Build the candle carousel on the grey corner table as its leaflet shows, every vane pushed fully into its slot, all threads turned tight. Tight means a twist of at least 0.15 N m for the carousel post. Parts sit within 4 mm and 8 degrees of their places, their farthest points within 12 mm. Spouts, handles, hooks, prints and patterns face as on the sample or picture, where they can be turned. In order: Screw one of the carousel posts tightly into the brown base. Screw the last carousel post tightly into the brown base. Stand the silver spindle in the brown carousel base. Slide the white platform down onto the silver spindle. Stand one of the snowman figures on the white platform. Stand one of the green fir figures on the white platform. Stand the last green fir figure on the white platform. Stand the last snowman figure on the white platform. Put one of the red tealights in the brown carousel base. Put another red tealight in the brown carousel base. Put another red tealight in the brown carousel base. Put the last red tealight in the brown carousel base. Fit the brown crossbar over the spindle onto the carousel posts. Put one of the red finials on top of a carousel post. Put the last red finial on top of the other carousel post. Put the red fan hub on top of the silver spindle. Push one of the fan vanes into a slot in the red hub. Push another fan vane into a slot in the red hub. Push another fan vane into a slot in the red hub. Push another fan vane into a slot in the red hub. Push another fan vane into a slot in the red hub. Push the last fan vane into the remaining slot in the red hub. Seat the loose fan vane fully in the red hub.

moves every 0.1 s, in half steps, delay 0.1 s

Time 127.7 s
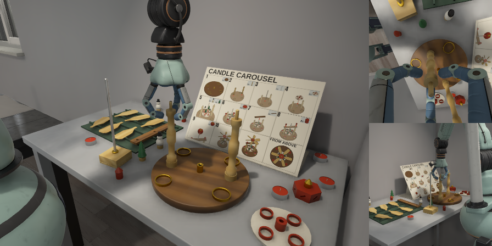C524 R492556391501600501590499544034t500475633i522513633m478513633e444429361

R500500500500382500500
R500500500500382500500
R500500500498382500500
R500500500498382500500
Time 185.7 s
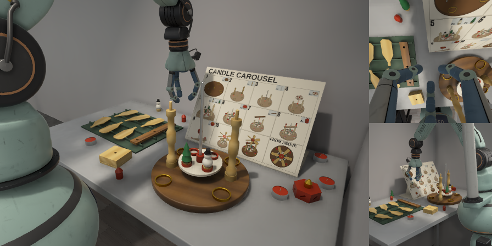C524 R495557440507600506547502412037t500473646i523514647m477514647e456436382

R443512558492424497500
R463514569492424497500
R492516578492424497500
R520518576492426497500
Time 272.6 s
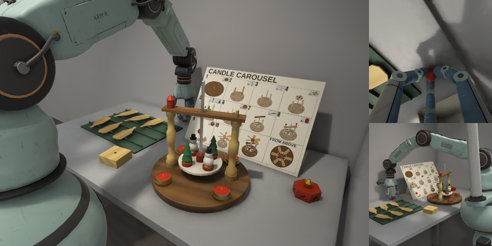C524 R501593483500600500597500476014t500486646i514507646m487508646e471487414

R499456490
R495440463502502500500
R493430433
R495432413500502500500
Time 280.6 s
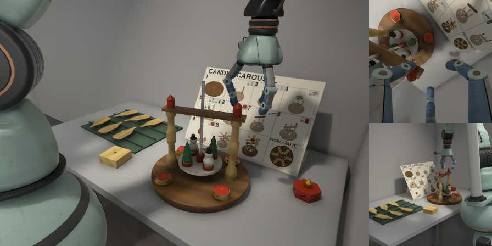C524 R545547382500600500596500471070t500458647i537521646m463522647e479435358

R576578480502492498500
R575570460502490498500
R580564450500490498500
R584562450500490498500
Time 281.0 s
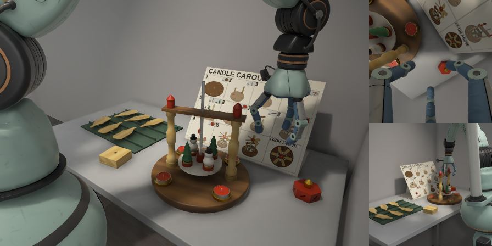C524 R562562375499600500597501477070t500457647i537521646m463522647e496447358

R581564458
R571568469500498498500
R552566480
R525554490
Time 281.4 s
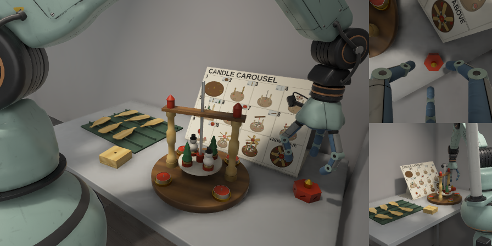C524 R577576368499600500598501480070t500457647i537521646m463522647e509462356

R506534498
hold
R500502500
hold
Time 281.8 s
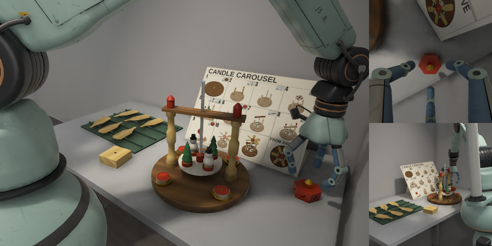C524 R578581368500600500598500480070t500457647i537521646m463522647e511465356

hold
R500510502
R500524502
R500538500
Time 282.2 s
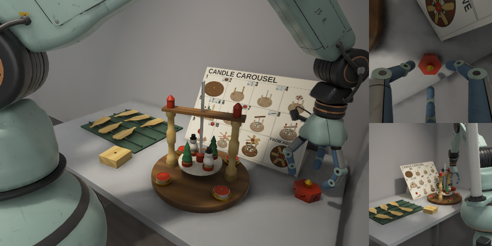C524 R578583368500600500598500480070t500457647i537521646m463522647e512466356

R500548498
R500542500
R500532500
R500518500
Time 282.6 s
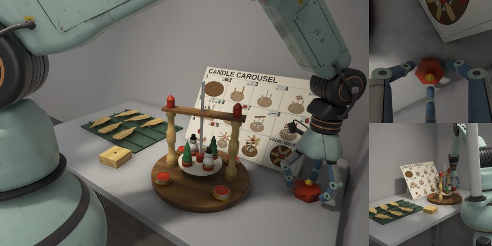C524 R578592368500600500598500480070t500457647i537521646m463522647e515472357

hold
hold
Rt500501500m501499500
Rt500512500i490494500m510494500
hold
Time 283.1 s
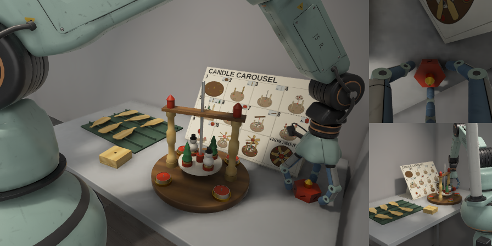C524 R578593368500600500598500480066t500460647i535521646m465521647e515472357

Rt500504500i497498500m503498500
Rt500504499i494497499m507496498
Rt500510497i487493496m514492495
Rt500516495i480488493m521488492
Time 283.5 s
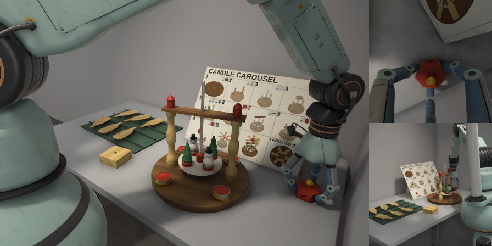C524 R578593368500600500598500480051t500467646i529517646m471517646e515472357

R498486500m519489493
R498464500
R486438499i482490493
R468416500500502500500
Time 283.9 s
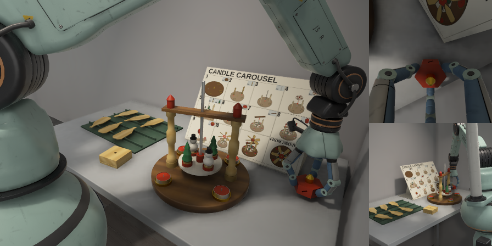C524 R577585368501600501598500480050t500467646i529516646m472516646e512466356

R452406502500504500500
R442402502500506500500
R438406501500508502500
R434406503500508502500
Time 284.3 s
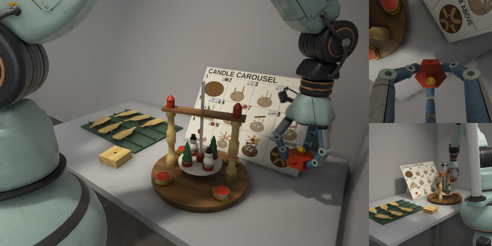C524 R565565368501600501597499476050t500467646i529516646m472516646e498448355

R434406503500506502500
R432406503500506502500
R429408507500506502500
R425410510500506502500
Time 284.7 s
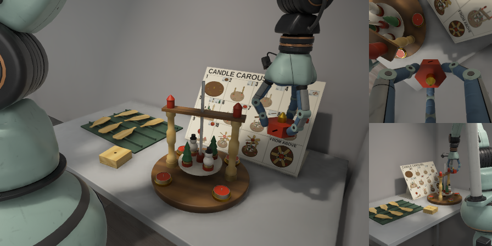C524 R550544369501600501596499471050t500467646i529516646m472516646e479434353

R423418514500506502500
R416424522500508502500
R412440527498506502500
R409450533498504502500
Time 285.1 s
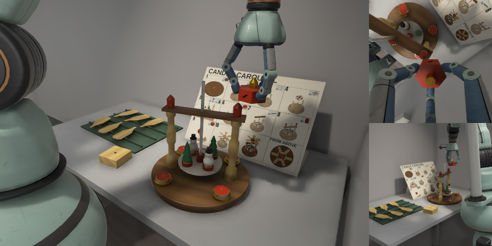C524 R532529373501600500594499467050t500467646i529516646m472516646e459425349

R421462530500504502500
R444476522
R467486513
hold
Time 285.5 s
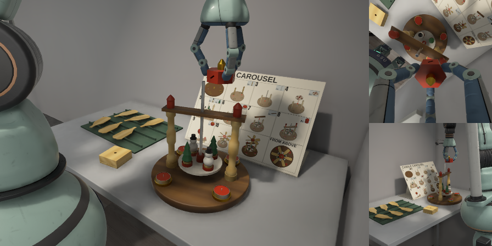C524 R519523378501600500594499465050t500467646i529516646m472516646e448422346

R498500502
hold
hold
R491500507
R478502520502500500500
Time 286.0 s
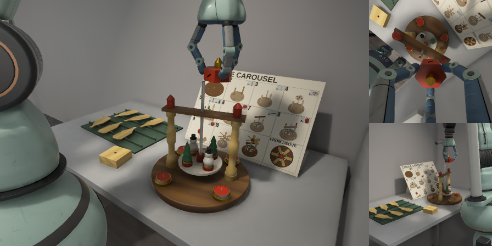C524 R518523378501600500594500465050t500467646i529516646m472516646e448422346

R468506526
R466510527502500500500
R477512518
R489512509
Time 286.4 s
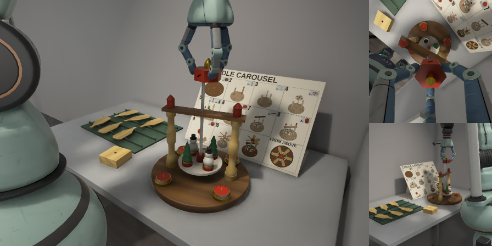C524 R512524384501600501594500465050t500467646i529516646m472516646e445421345

R498510502
hold
hold
R500498500
R500492500
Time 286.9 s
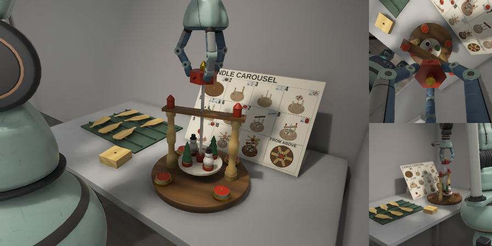C524 R511526384501600502594500465050t500468646i529516646m472516646e445421346

Rm517489493
hold
hold
R503486488
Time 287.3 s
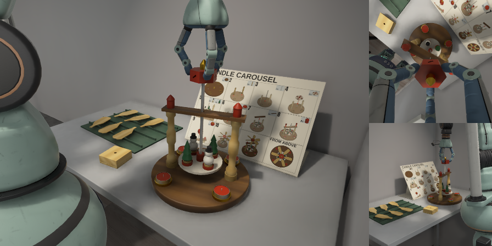C524 R511525384500600502594500465050t500467646i529516646m471516646e445421345

R506476474
R507476466
R506482468
R506492480
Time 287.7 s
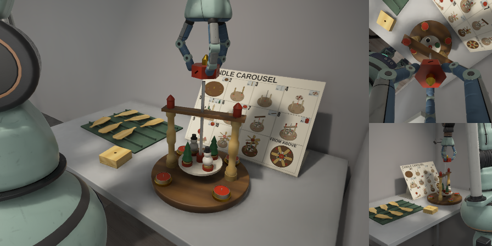C524 R512521379501600502594500465050t500467646i528516646m471516646e442421343

R503498492
hold
hold
hold
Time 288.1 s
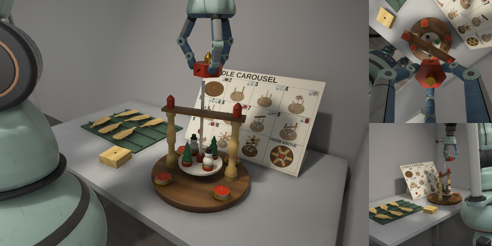C524 R513520377500600502594500465050t500467646i528516646m471516646e442421343

hold
hold
R497506516500498500500
R494514530
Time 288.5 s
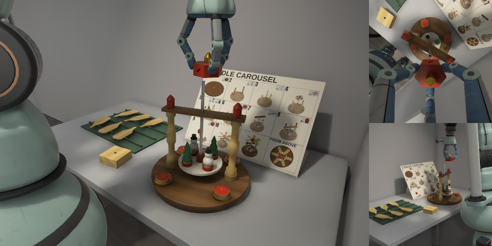C524 R513520377500600502594500465050t500467646i528516646m471516646e442421344

R493516534
R494514528
R497508516
hold
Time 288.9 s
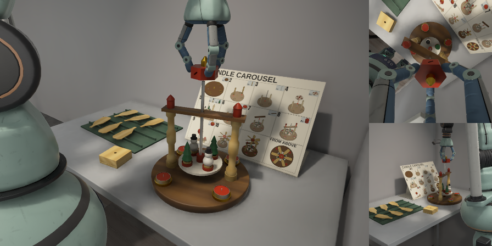C524 R512523384500600501594500466050t500467646i528516646m471516646e445421345

hold
R500504500
R500508500
R500506500
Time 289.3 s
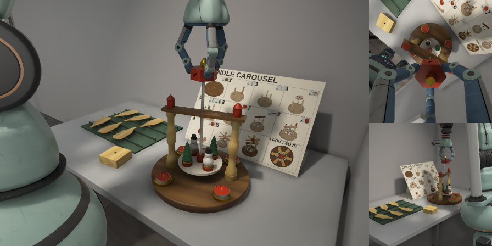C524 R512524384500600502594500466050t500467646i528516646m471516646e445421345

R500504500
R500504500
R500506500
R500506500
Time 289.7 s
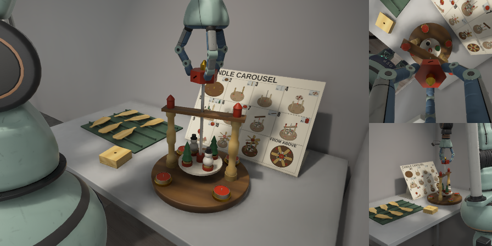C524 R512525384500600502594500466050t500467646i528516646m471516646e446421346

R500506500
hold
hold
R500496500
R500492500
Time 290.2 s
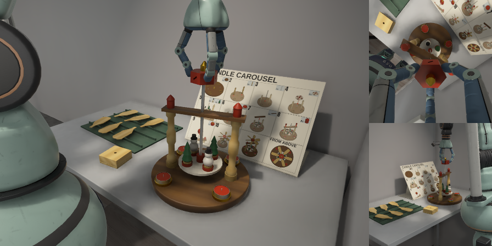C524 R512525384500600502594500466050t500467646i528516646m471516646e446421346

R500492500
R502496500
R502500500
hold
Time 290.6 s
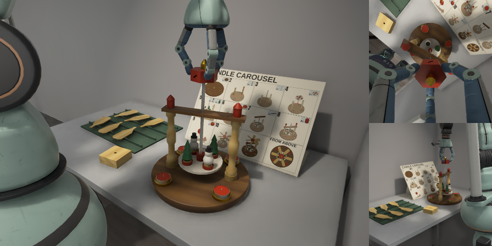C524 R512525384500600502594500466050t500467646i528516646m471516646e446421346

R500504500
R500506500
R500506502
hold
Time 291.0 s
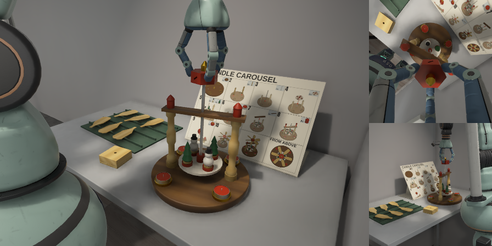C524 R512526384500600502594500466050t500467646i528516646m471516646e446421346

R500504500
R500504500500498500500
hold
hold
R500496498
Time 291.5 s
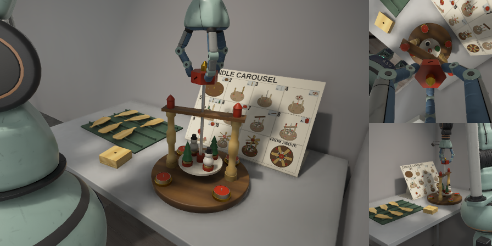C524 R512526384501600502594500467050t500467646i528516646m471516646e446421346

R498492500
R498492502
hold
R500500500
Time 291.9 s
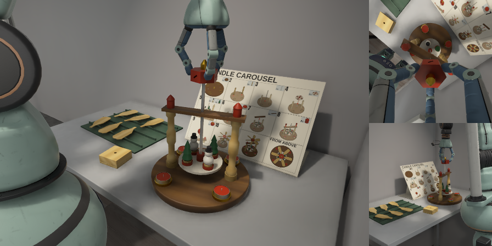C524 R512525384500600502594500467050t500467646i528516646m471516646e445421346

R500502500m518490494
R500504500
R500504500
R500504500
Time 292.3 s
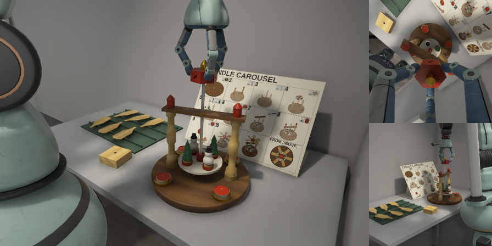C524 R512525384500600502594500467050t500468646i528516646m471516646e446421346

R500504500
R500504500
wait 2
R500498500
R500492500
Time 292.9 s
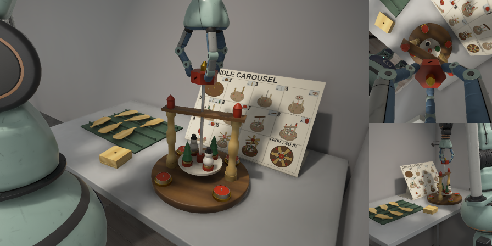C524 R512525384500600502594500467050t500468646i528516646m471516646e446421346

R500492498
R500496496
hold
R500502500
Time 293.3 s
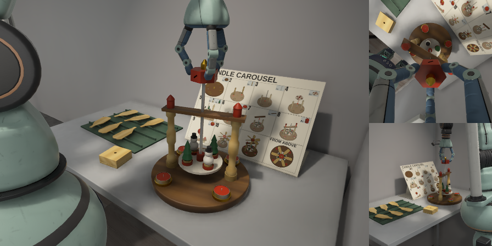C524 R512525384500600502594500467050t500468646i528516646m471516646e445421345

R500504500
R500504500
R500504500
R500506500
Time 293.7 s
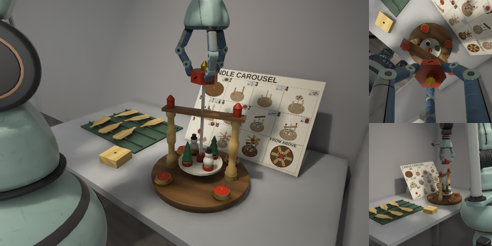C524 R512526384500600502594500467050t500468646i528516646m471516646e446421346

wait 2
R500498500
R498492500
R500492500
hold
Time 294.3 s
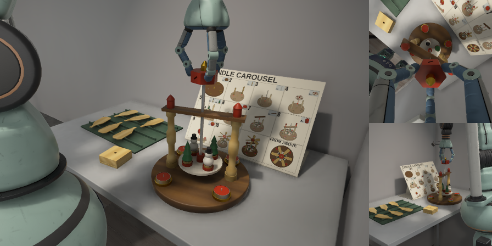C524 R512525384500600502594500467050t500468646i528516646m471516646e445421345

hold
R501488488
R502478476
R504476468
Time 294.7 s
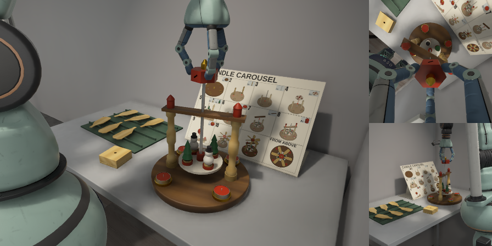C524 R512523382500600502594500467050t500467646i528516646m471516646e444421344

R506482468
R506490480
R500498494
hold
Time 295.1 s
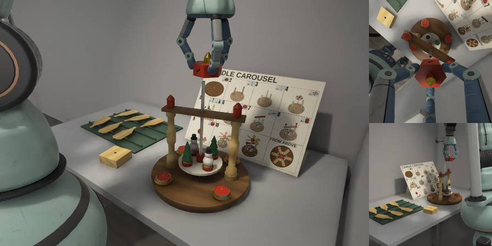C524 R513520377500600502594500467050t500468646i528516646m471516646e442421343

hold
R497506514
R496514530
R493516534498500500500
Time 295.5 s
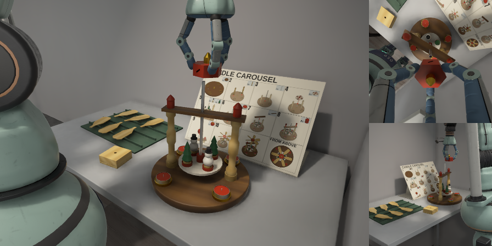C524 R512521379501600502594500467050t500468646i528516646m471516646e443421344

R494514530
R497508518
hold
hold
